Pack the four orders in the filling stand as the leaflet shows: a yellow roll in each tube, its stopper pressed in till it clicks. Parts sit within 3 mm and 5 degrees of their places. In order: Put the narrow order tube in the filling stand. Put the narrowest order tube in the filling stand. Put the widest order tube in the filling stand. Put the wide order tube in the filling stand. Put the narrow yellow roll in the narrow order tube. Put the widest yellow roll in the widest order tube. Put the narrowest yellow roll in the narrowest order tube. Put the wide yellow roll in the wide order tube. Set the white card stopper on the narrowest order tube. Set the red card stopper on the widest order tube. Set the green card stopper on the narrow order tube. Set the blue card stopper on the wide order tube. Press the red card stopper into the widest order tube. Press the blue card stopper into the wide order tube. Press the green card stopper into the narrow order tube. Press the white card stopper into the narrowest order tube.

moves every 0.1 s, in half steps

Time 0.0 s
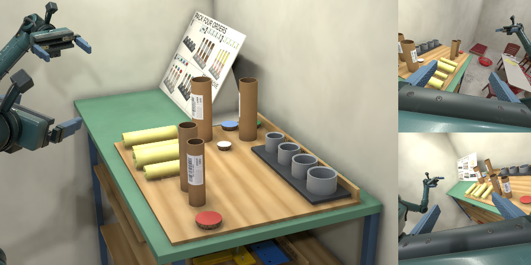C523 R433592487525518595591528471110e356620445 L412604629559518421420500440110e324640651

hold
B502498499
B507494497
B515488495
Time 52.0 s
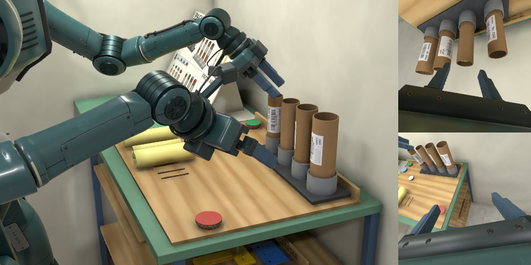C523 R517606469554564554571500429110e423585403 L543618582567574488532486594063e441601616

L401504509561552504500
L397512507564556507500
L396522504563558511500
L397528503561562515500
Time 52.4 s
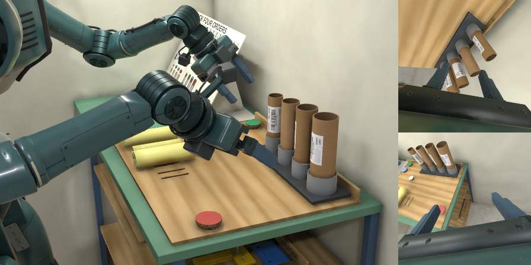C523 R517606469554564554571500429110e423585403 L521619584561580497566452558063e433599629

L400534502558564516500
L400536500554564516500
L399542499551566519500
L399546499550568521500
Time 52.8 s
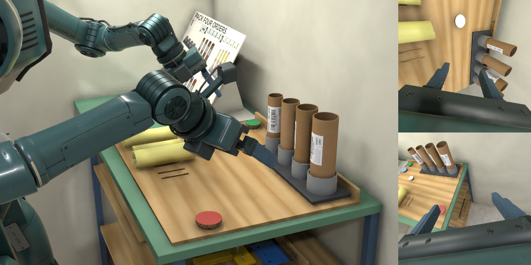C523 R517606469554564554571500429110e423585403 L500627584551586504586449499063e426595639

L396548496547570522500
L396548496545572523500
L398548496540572523500
L399548497536574524500
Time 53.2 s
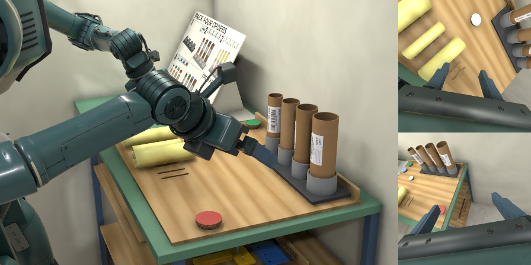C523 R517606469554564554571500429110e423585403 L477637583540591509575473440063e421592644

L406542498531570524500
L414536499526562522500
L435526501519548517500
L456516501512532512500
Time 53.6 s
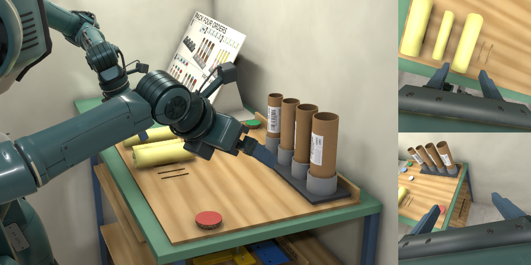C523 R517606469554564554571500429110e423585403 L459645582530595510541497409063e417590647

L480508500507516505500
L496502500
hold
hold
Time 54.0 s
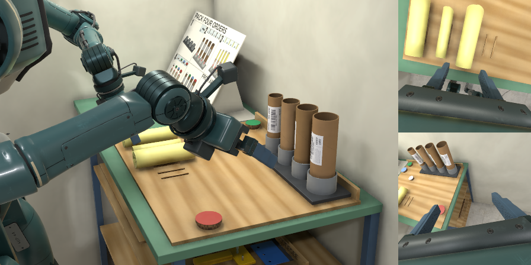C523 R517606469554564554571500429110e423585403 L456646583529595511534500406063e417590648

L506526502499500502500
L511552505
L514562504
L516558504498500499500
